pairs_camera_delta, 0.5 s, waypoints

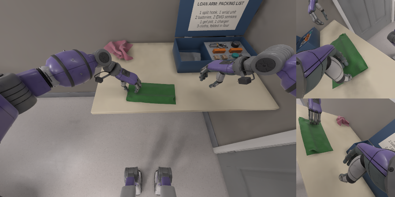R 277 -79 524, 0 50 87, -57 -71 41, 36, tips 15 22 124, 21 72 125, 4 72 125, -12 73 121. L -90 -46 613, 0 50 86, -100 -5 3, 28, tips 15 -25 124, 21 -69 125, 4 -68 125, -13 -69 121. Base. Head 0 60. Camera 1287, 0 -50 -87

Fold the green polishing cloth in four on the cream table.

R: position x=+0 y=+0 z=+0 grip=+1 thumb thumb_x=+0 thumb_y=+0 thumb_z=+0 index index_x=+0 index_y=+0 index_z=+0 middle middle_x=+0 middle_y=+0 middle_z=+0 ring ring_x=+0 ring_y=+0 ring_z=+0 | L: position x=+0 y=+3 z=+6 rotation rx=+0.1 ry=+0.0 rz=+0.0 grip=-1 thumb thumb_x=+0 thumb_y=+0 thumb_z=+0 index index_x=+0 index_y=+0 index_z=+0 middle middle_x=+0 middle_y=+1 middle_z=+0 ring ring_x=+0 ring_y=+0 ring_z=+0
